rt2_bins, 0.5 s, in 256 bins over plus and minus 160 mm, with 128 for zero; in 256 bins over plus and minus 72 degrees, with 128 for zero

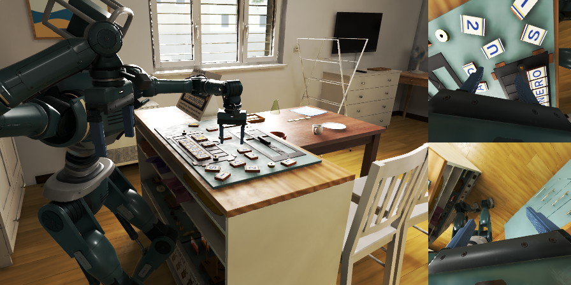R 301 -361 297, 0 0 -100, 0 -100 0, 110. L 472 204 102, 0 0 -100, -100 -8 0, 68. Base. Camera 628 -913 522, -19 92 -36, 98 20 0

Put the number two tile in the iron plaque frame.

0 128 128 128 128 128 128 0 128 128 128 128 128 128 97 181 69 135
